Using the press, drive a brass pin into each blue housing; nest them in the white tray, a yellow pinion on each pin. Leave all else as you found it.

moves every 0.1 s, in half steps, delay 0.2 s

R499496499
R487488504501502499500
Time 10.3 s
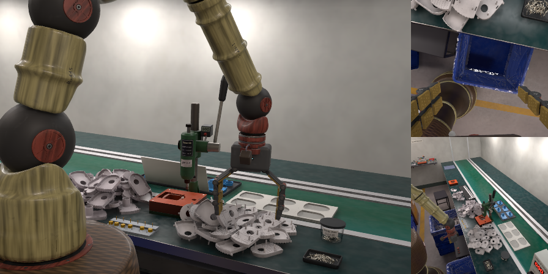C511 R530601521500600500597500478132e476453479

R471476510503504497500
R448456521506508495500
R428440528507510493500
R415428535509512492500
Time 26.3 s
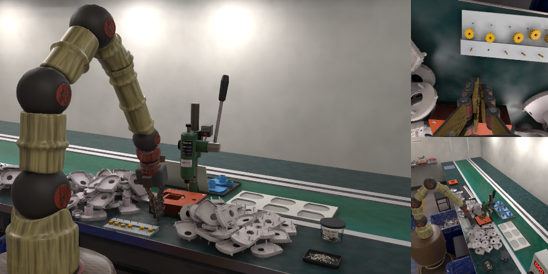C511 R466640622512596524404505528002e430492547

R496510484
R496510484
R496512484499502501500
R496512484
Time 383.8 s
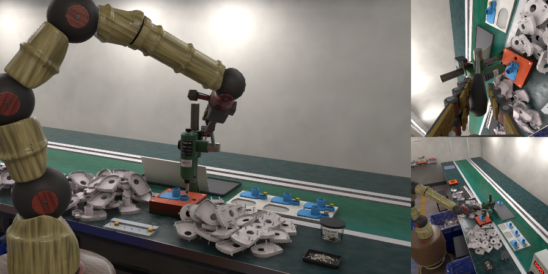C511 R507562609486549586488586450031e428488511

R494544479517498498500
R494548481516498496500
R495548483516500496500
R495550486516500496500
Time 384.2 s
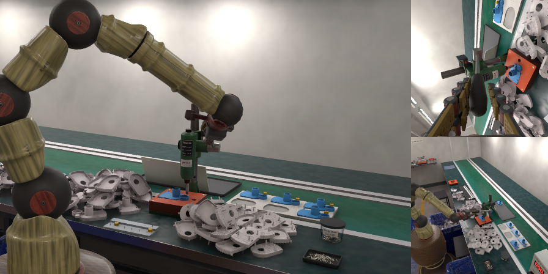C511 R506569605487537592491592462032e430492511

R496552487514500498500
R496548490511500498500
R496544493510500499507
R497534494
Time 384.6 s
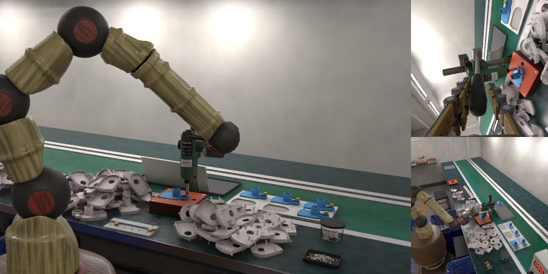C511 R505577603488524596495597475033e435497512

R496530496499498501500
R496530496497498503490
R496530496496500504493
hold
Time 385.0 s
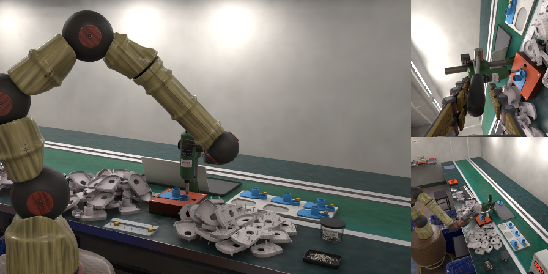C511 R505577603488521597496598478036e437498512

hold
Re503522500
hold
Re504520502
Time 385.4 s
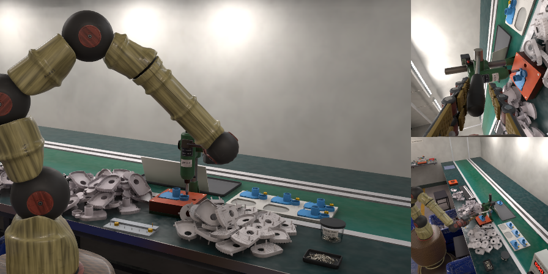C511 R505577603489521597496598478036e436498512

hold
hold
hold
hold
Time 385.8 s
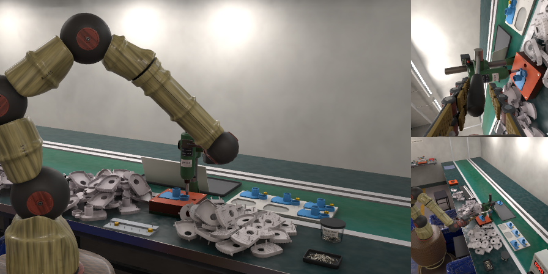C511 R505577603489521597496598478036e436499512

R497508500491498502463
R500484506486498505500
R502450517471498507500
R504418531459500511540
R507398543449500512540
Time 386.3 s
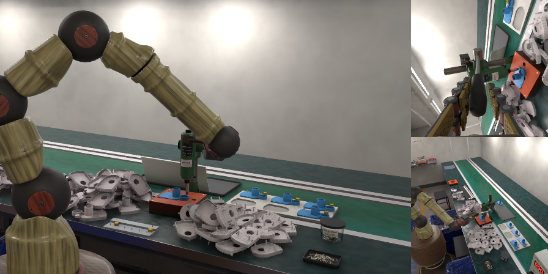C511 R506574604487529595493595470030e432496511

R509398551443500512540
R513404561443500512540
R516410570447502511540
R518422579457502510540
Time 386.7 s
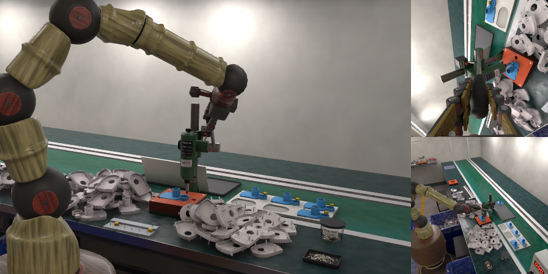C511 R508554615483561577485576437030e431487514

R521432587471502507540
R522446594486500505540
R523456601494500503540
R523470607500500500532
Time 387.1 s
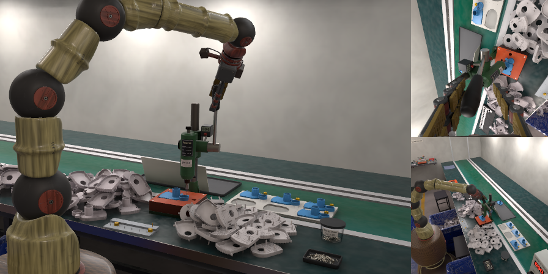C511 R513540635479577560481557420066e443487528

R523482607
R526490596
R528486575
R526464522
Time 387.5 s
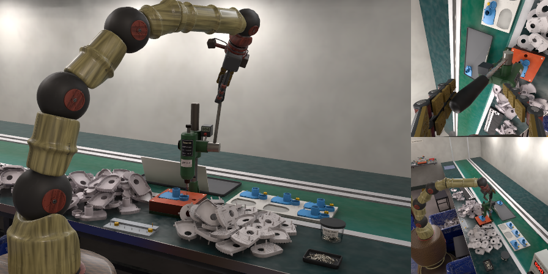C511 R518537654479578559481556419094e455495544

R522440474
R515438454
R507458466
R503484489
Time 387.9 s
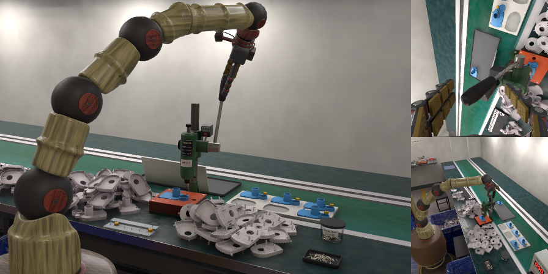C511 R523527654479577560481557420094e459496545

hold
hold
hold
R496494496
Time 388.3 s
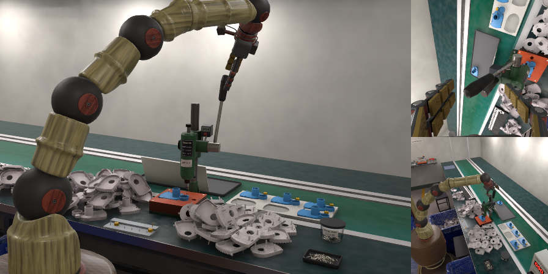C511 R524526653479577560481557420094e460497545

hold
hold
R497498497
hold
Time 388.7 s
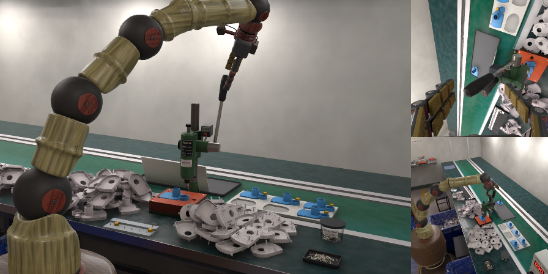C511 R524526652479577561481558420094e460497545

hold
hold
hold
R484490485499500496460
R466484469498498489460
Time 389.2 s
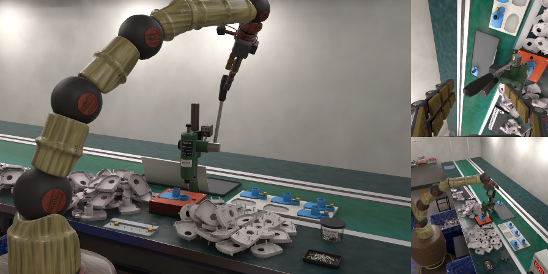C511 R524526652479577561481558420094e460496545

R440480447497496479460
R422490433495494472500e402438432
R415512429494492467460e393442425
R419536436493490466461
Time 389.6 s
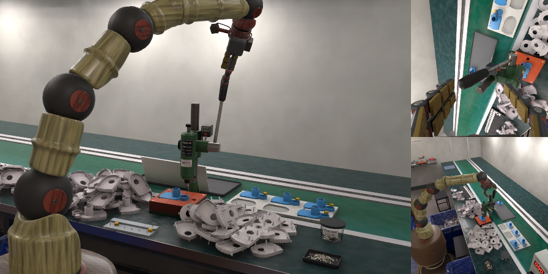C511 R516524645486579559488558419087e445487534

R424560447490490466500
R430570456490490468500
R432578459490490468500
R435580459490490468500
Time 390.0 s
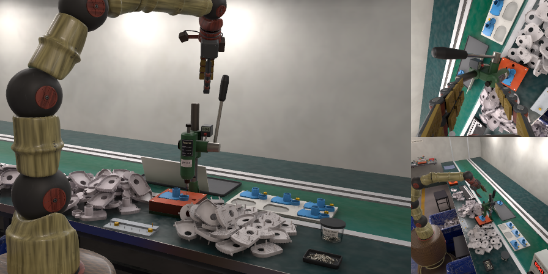C511 R500533633502583555507555417052e424480519

R436582464490490468500
R440586471490490468500
R445592482490488468500
R449596492490488468500
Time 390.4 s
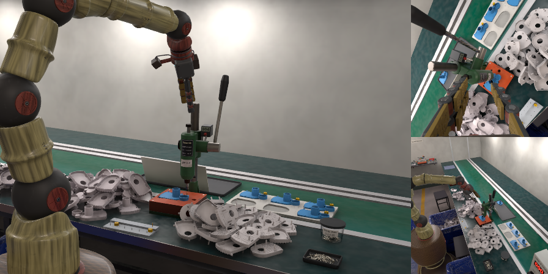C511 R487550626517585550524546414044e413480507

R456598505488490470500
R463600516490490471500
R471600527491490473500
R479600536491490473500
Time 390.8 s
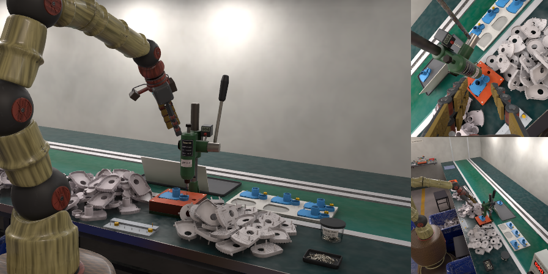C511 R477570626533583546539532414044e411483506

R486596543491492473500
R490594548491494476500
R492594551492494477500
R495594551492494477500
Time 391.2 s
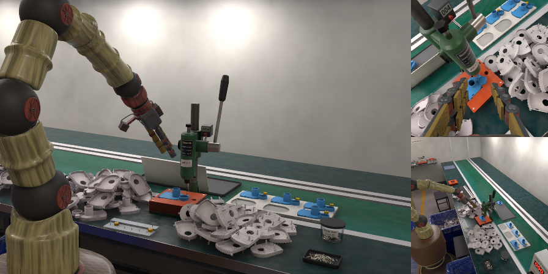C511 R473591634545578543549518415044e415490519

R495586548494496479500
R496574539495496480500
R497554530496498484500
R501534518498498491500
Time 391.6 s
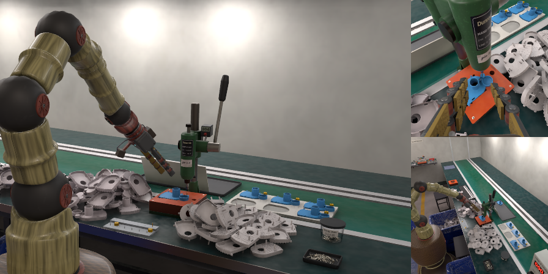C511 R471610645555573539554505416044e416501535

R504512507499500496500
hold
hold
R501496499
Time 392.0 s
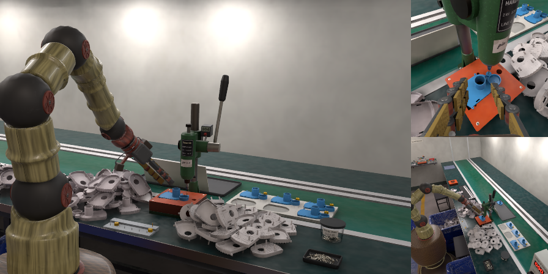C511 R470617649559571538554500416044e416505540

hold
hold
hold
R504496496
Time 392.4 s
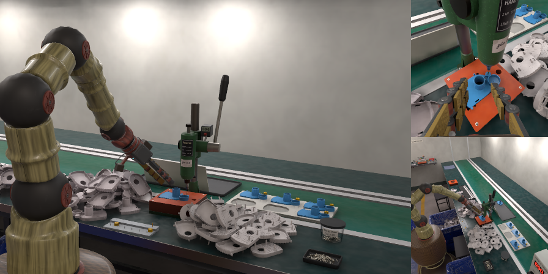C511 R470617649559571538554500416044e416505540

hold
R503496497
hold
hold
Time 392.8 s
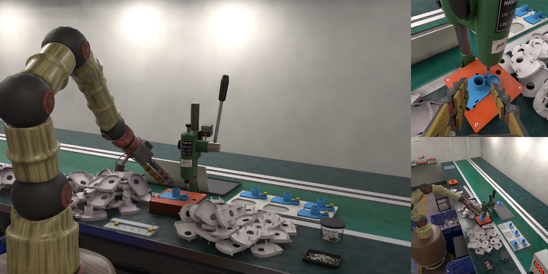C511 R471617649559571538554500416044e416505540

R511510506
R522524512500498500500
R530538518
R530536518
R525528515
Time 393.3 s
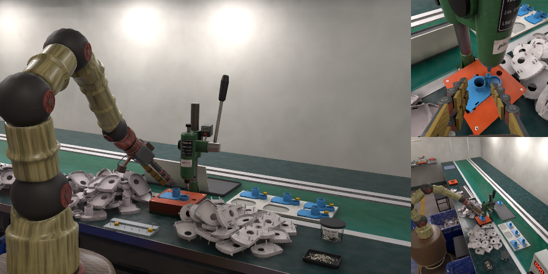C511 R474622651559571538555499416044e418508544

R519520509
R510508505
hold
hold
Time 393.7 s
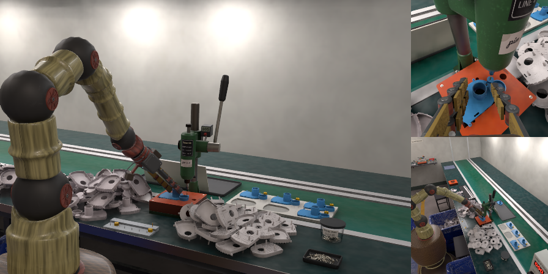C511 R478627654559571538555499416044e420512548

R500496497503500500472
hold
hold
R501496499
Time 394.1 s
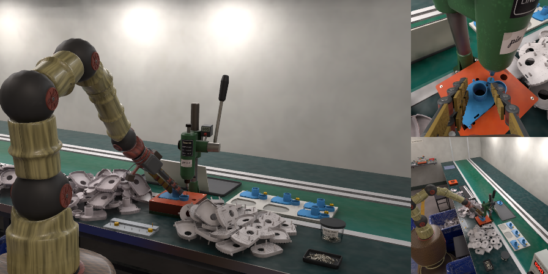C511 R478627654559570539555500416044e420512547

hold
hold
hold
hold
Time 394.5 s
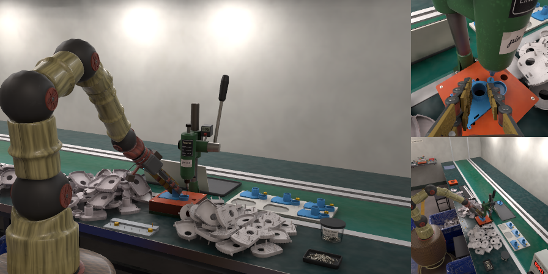C511 R479627654559570539555500416028e420512548

hold
hold
R501488499497500503500
R500480497
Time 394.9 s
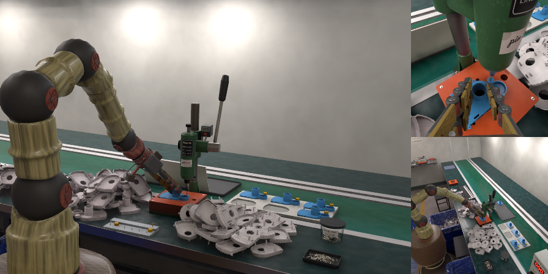C511 R479627654559570539555500417028e420512547

R486476488
R468478475
R451466456501496499500
R436450434501492499500
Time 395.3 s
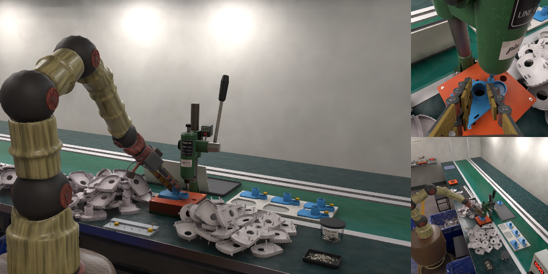C511 R478624654559571538555500416029e419510545

R441446416501486499500
R460460412500482500500
R470494411499482501500
R471526415499482501500
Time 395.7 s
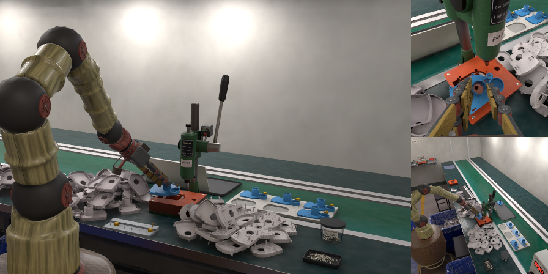C511 R465615638556569545562501422027e414503526

R477558434497486500500
R485570457499490501500
R494572479
R499564490500498500500e503532524
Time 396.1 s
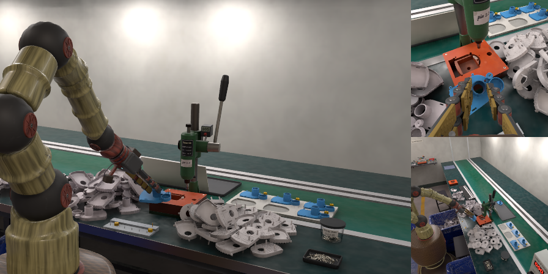C511 R461622626552570550569500428027e412507514

R502546496e507516531
R500528497
R500510497
hold
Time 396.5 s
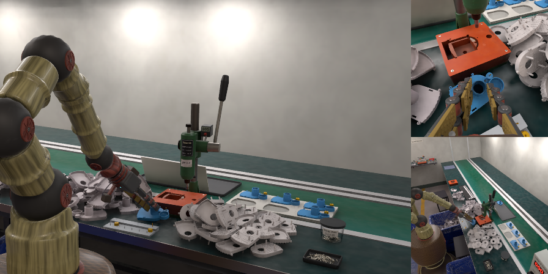C511 R461634625551570550570500429028e413512518

hold
R497504494499500501511
hold
hold
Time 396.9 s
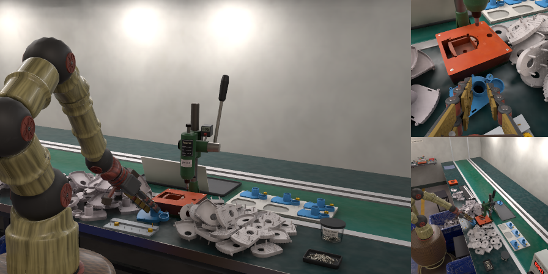C511 R461635625551569551570500429027e413512518

hold
hold
hold
hold
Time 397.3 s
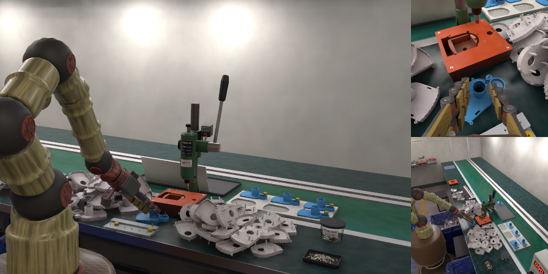C511 R460636625551570550570500429039e413512518

hold
R493480490500502500500
R487462480499504499479
R481442471492512486500
R482436465480522472500
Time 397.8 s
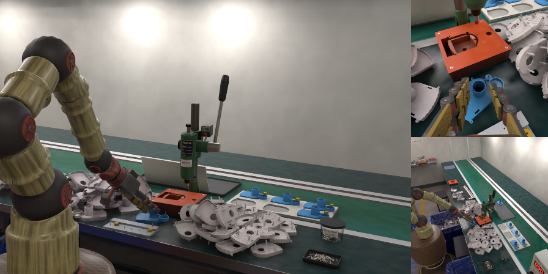C511 R459632623552570549569500428039e412510516

R481444468463522469500
R480462472450516475500
R475490479442500493500
R472510485440486515500
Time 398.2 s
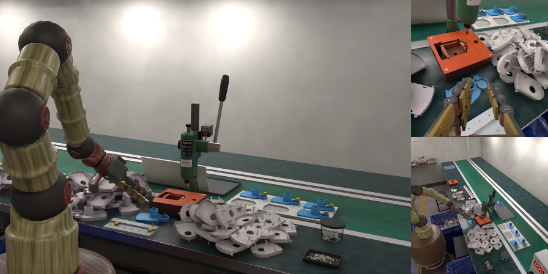C511 R455622617569567527558472424024e410502524

R471522489441478530500
R471524492442476535500
R468526492443474539500
R465524489447474543500
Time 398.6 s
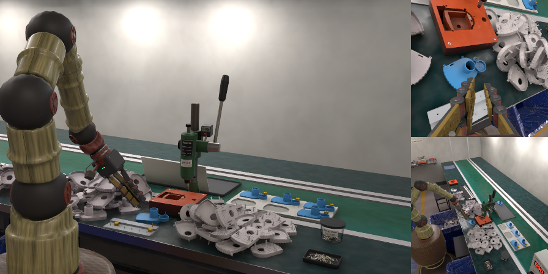C511 R449626615555583505572455447018e410496536

R460522486457472551500
R458520481467472555500
R457518480478472556500
R460514480488476552500
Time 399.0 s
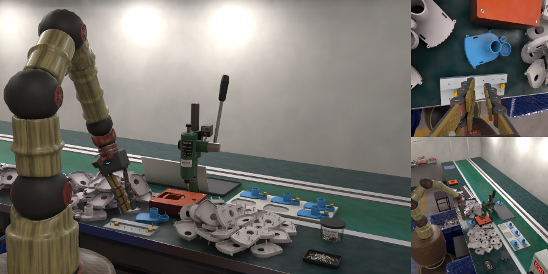C511 R441631613527595485592470476018e414495545

R469508485496482542500
R479502489500488530500
R490500493501494516500
hold
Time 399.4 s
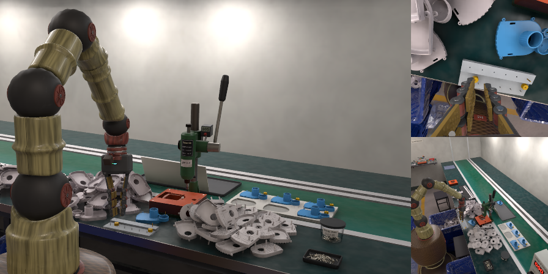C511 R435633610501598482599497490018e419495547

hold
hold
R500498497503486503500
R500498497503472506500
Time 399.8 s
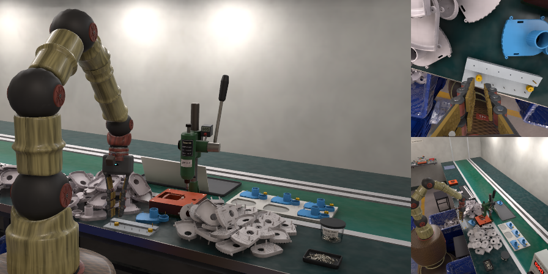C511 R434633610499598482600500491018e419495546

R500496497504454507500
R499496499505442509500
R499496499507434510500
R500498497507430510500
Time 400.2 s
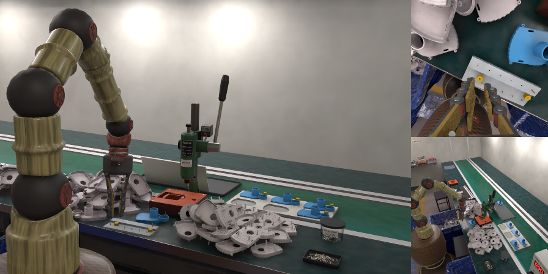C511 R434633610499599484598504520018e419494545

R500498497507430510500
R500498497505430509500
R499496499505430509500
R499496499505430509500
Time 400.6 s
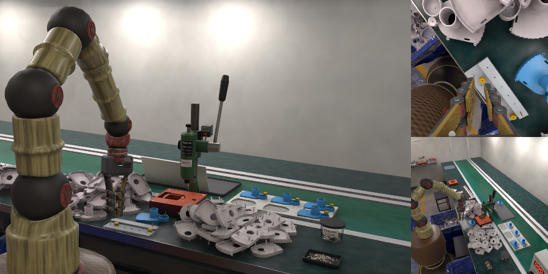C511 R434633610499599488573508568018e418493543

R499498499507430507500
R500498497505430506500
R500498497505430506500
R499496499505430506500
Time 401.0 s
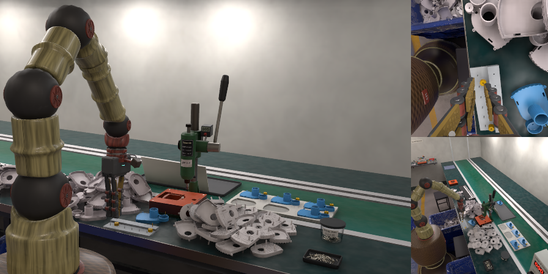C511 R433634609499600492537508593018e418493541

R500496497506430503500
R500496497506430503500
R500498497506430503500
R499498499506432503500
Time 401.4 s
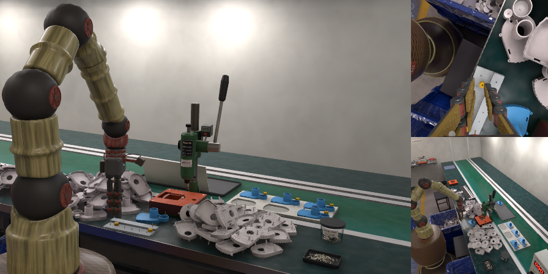C511 R433633610500600495488505599018e418492539

R499496499506436503500
R499496499504444502500
R500496497503458500500
R500498497503472500500
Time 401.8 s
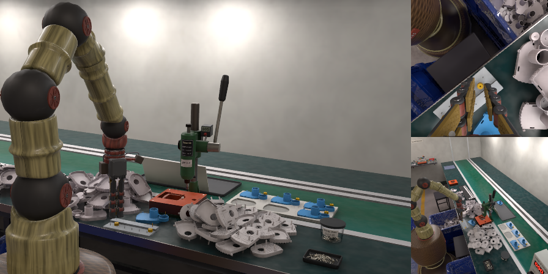C511 R433633610500600499443501582018e417491538

R500498497501486501500
hold
R501496499500500500500
hold
